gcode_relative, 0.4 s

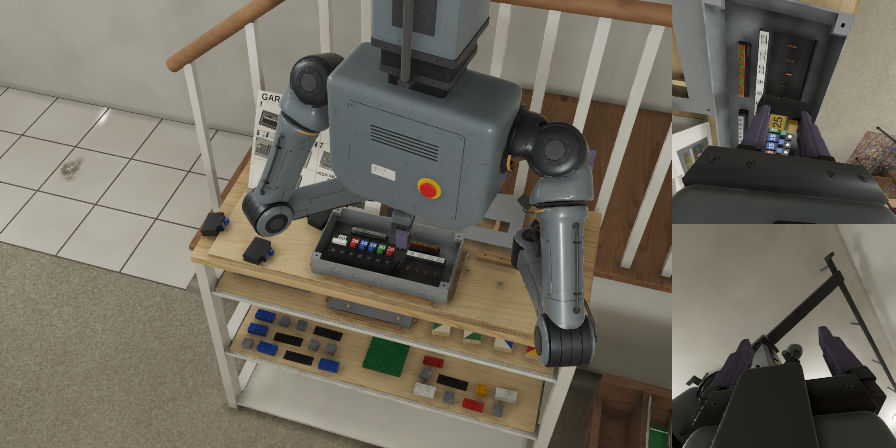R 240 -246 582, 38 0 92, 73 62 -30, 94. L 200 115 155, 0 0 -100, -98 -18 0, 39. Base. Camera -1054 -428 1625, 59 36 -72, 49 -87 -3

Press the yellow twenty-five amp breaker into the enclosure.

T2 G91 G1 X-0.8 Y3.2 Z-41.4 A0.0 B0.0 C0.0 S0.4
